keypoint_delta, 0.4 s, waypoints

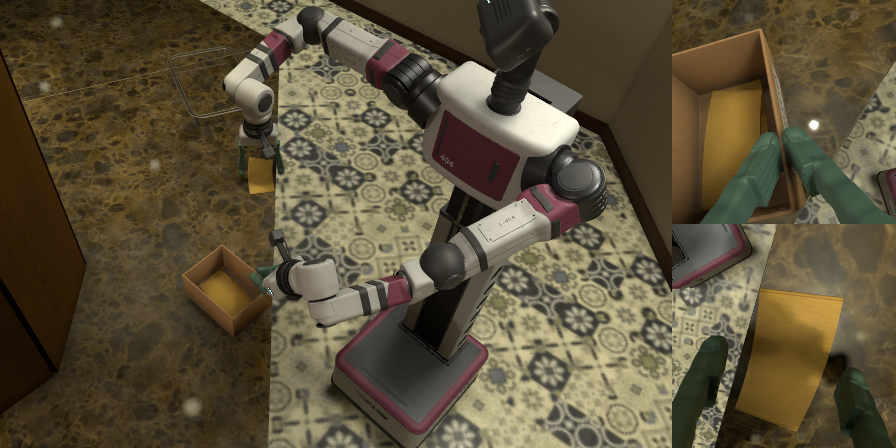R -92 1091 1057, 5 100 -6, -99 5 -10, 80. L -67 1052 708, -53 71 46, 65 0 76, 1. Camera 1124, 7 77 63, 100 -9 0

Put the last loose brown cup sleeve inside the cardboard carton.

R505518508470504491512496494 L500500501498499496504499503
